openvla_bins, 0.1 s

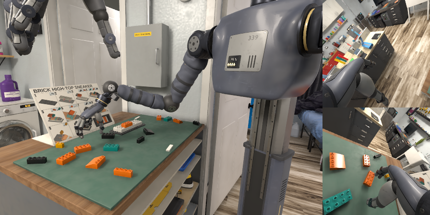R -315 116 827, -1 98 21, -82 12 -57, 71, tips 15 4 124, 24 90 126, 6 91 126, -10 40 66, -21 39 60. L -125 -85 263, -2 98 21, 84 -10 54, 96, tips 15 12 123, 21 -106 124, 4 -106 125, -13 -107 122, -28 -104 102. Base. Camera 371, 2 -98 -21

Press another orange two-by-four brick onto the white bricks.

120 134 111 128 108 123 191 128 128 128 128 128 128 128 128 128 128 128 128 128 128 128 128 128 128 128 128 128 255 128 128 128 128 128 128 128 128 128 128 128 128 128 128 128 128 128 128
